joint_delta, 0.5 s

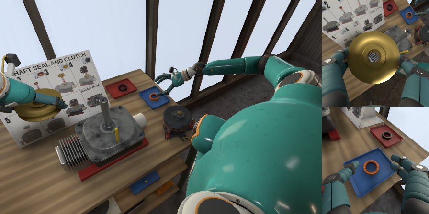R joints 41 70 -50 96 -90 19 -122, 566 -259 79, 63 54 -56, 72 -68 16, 74, tips 0 -48 146, 12 43 147, -12 43 146. L joints 88 86 -61 99 -69 69 -102, 523 272 343, 35 -39 -85, -73 -68 1, 99, tips 0 56 146, 12 -59 147, -12 -61 147. Torso joints 479. Base. Camera 72 326 708, 44 -55 -71, -74 -67 7

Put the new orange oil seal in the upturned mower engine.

R462525507533510478486495t500504500i500499500m500499500 L501500500500500502501485t500451491i500545497m500536499
